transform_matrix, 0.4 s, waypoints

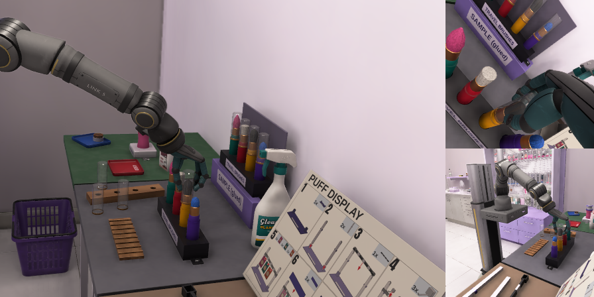R 607 -219 137, 0 -1 -100, 99 11 0, 22, tips 13 21 104, 18 55 105, 4 56 105. Base. Camera 254 -1316 623, 35 88 -32, 94 -34 9
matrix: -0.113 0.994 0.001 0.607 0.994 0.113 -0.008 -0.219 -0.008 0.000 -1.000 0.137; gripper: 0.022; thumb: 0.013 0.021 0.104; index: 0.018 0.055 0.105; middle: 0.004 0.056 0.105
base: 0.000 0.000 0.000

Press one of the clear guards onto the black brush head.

matrix: -0.447 0.894 0.003 0.607 0.894 0.447 -0.008 -0.220 -0.008 0.000 -1.000 0.134; gripper: 0.007; thumb: 0.014 0.035 0.101; index: 0.018 0.047 0.102; middle: 0.004 0.050 0.103
